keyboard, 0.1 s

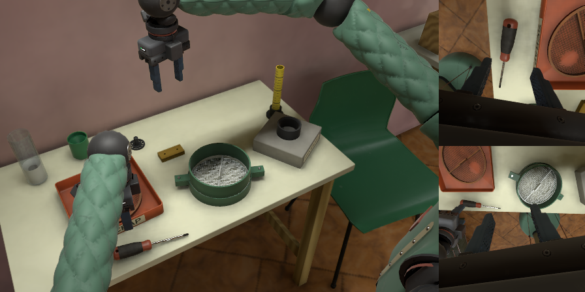R -126 558 825, 0 100 0, 71 0 70, 55. L -231 795 610, 0 100 0, -31 0 95, 60. Camera 940, 0 68 73, 100 1 0

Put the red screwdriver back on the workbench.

esc
